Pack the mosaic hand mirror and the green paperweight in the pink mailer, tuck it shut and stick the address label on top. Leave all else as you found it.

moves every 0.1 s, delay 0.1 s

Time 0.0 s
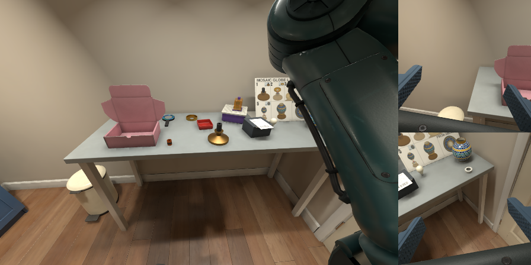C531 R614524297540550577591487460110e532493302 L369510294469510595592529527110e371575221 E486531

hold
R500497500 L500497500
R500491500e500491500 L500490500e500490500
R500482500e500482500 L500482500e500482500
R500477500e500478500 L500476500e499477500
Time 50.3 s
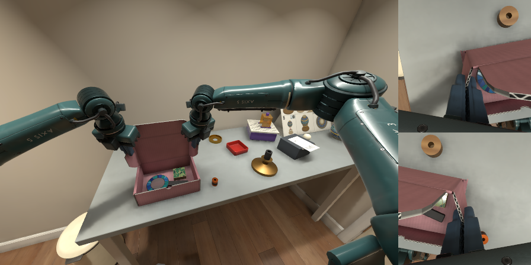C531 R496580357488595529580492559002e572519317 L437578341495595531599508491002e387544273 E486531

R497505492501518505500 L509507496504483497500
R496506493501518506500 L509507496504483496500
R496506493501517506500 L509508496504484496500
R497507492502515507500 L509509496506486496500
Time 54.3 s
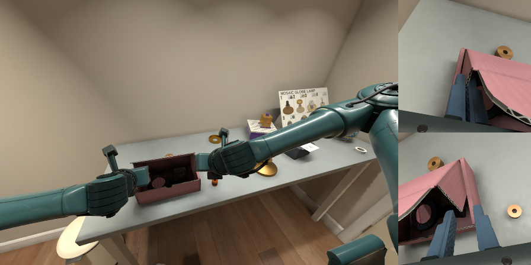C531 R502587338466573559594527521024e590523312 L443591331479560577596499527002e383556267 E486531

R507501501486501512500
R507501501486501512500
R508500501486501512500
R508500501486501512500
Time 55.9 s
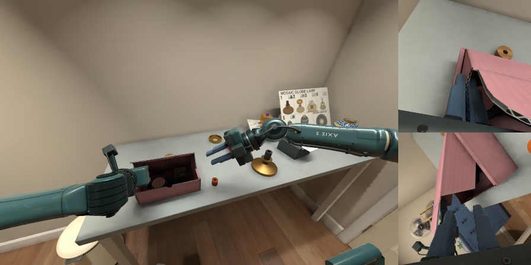C531 R509578337416554505549580467024e615538292 L443590331479560577596499527002e383556267 E486531

R499487500486501513500
R499487500485501512500
R499487500486501512500
R498487500486501512500
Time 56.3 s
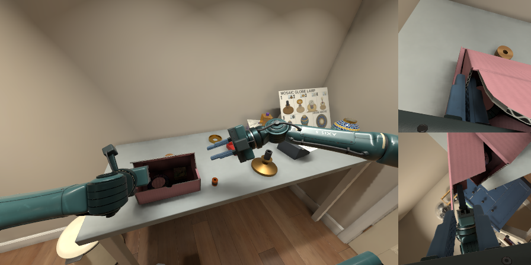C531 R508572337407537497533579449024e616542292 L443590331479560577596499527002e383556267 E486531

R497488501486500512500
R491491500489500510500
R486495499492501507500
R484499498495500504500
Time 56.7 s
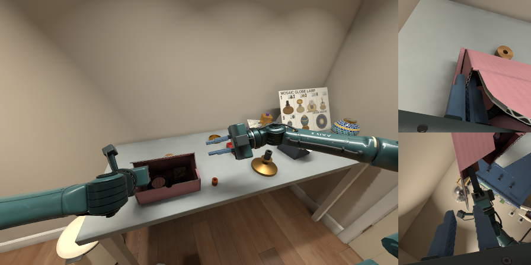C531 R506568337402521493520573435024e615545292 L443590331479560577596499527002e383556267 E486531

R486501500498500502500e493500509
R492502500e495498506
R497501500
hold
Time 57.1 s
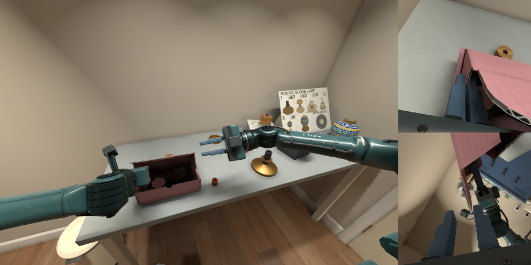C531 R501568336402518492518572433024e613545296 L443591331479560577596499527002e383556267 E486531

R500500501
hold
hold
R500501501
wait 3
R499503498501501500500
R497506496503501500500
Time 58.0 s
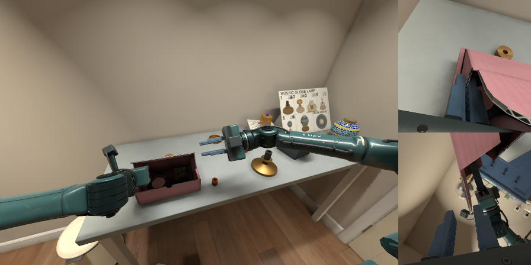C531 R501568337402518492518572433024e613545296 L443591331479560577596499527002e383556267 E486531

R492508496503501501500
R487507497502501501500
R483506498
R483504499
